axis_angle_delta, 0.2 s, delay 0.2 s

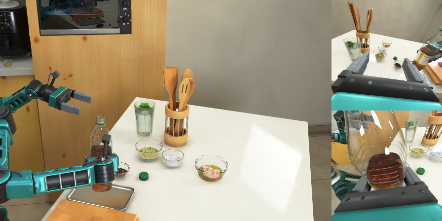R 227 -511 1051, 64 66 -39, 72 -70 0, 77. L 394 -261 1113, 34 -93 -17, -94 -34 0, 94. Camera -664 -1375 1877, 73 50 -46, 58 -82 3

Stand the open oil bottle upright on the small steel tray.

right position: -0.7 1.0 0.4; rotation: 0.12 -0.09 0.99 4.0; gripper: 6.7
left position: 0.0 0.1 0.0
